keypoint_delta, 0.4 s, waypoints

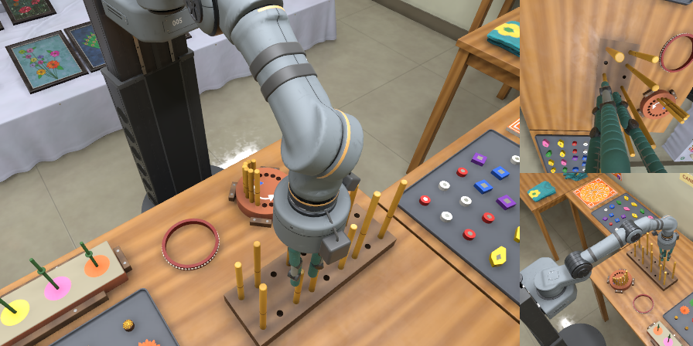R 66 593 301, 0 100 -1, -100 0 5, 24. Base. Camera 752, 0 75 66, 100 1 0

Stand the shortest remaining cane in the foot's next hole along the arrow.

R500500500484500501516500499
